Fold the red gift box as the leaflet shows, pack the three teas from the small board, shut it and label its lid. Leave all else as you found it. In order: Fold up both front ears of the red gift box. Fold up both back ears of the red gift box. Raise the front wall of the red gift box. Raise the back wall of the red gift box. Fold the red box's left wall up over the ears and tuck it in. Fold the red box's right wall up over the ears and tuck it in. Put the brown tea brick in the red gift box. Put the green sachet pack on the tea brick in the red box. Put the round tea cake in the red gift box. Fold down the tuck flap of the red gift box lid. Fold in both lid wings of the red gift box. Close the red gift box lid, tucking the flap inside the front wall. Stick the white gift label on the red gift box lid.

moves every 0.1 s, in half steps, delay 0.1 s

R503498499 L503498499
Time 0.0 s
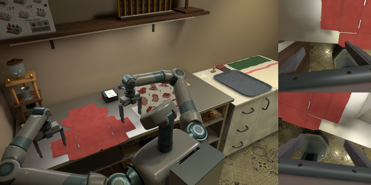C531 R481712518500600500577500563128e558658551 L369726462500600500577500563128e369670378

B502495498
B507483494
B512469489
B515462487
B513466488
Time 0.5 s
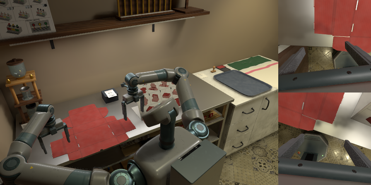C531 R490712529500600500579500561128e568658560 L376726476500600500579500561128e374670392

B508481493
hold
hold
hold
hold
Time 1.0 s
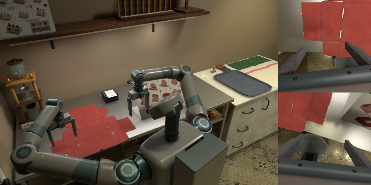C531 R493712533500600500579500561128e572657564 L378726481500600500579499561128e376670397

hold
hold
hold
hold
hold
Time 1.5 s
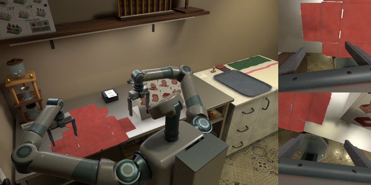C531 R494712534500600500580500560128e572658564 L379726483500600500580500560128e377670398

hold
hold
R486532488500506500460 L500516487500506500460
R466568474500512500460 L497536471500512500460
R442614456500518500460 L492562455500518500460
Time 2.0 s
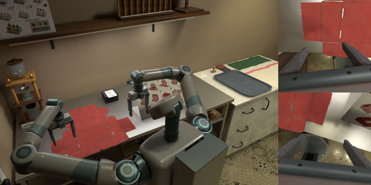C531 R492716533500600500581500558092e570659565 L379728481500600500581500559088e376671397

R425640445500522500460e407560506 L488578444500522500460
R426644443500524500460 L490580445500524500460
R436626449501520503460 L494568452500522500460
R459584465501514503460 L497544467500514500460
R481544481501508503486 L500522482500508500483
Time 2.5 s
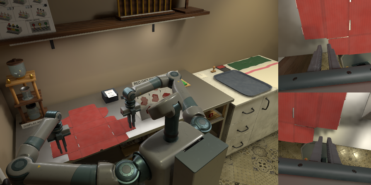C531 R479741523501600500588499547000e553670565 L377742472500600500589500546002e375679387

hold
L504500497
hold
hold
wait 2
L503496499
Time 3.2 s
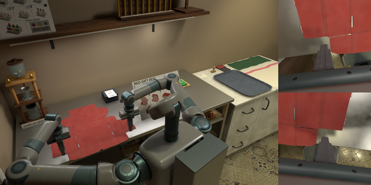C531 R478743522500600500589500545000e551671565 L377743471500600500589500545000e375679386

R504496500 L504494500
hold
hold
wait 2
R495528493 L508526497
R487554486 L513552498
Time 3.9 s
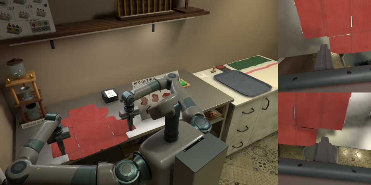C531 R478744522500600500589500545000e551672565 L377743471500600500589500545000e375679386

R485562485 L513562496
R489548490 L510548498e499514506
R497526496 L505526498
hold
R503504499
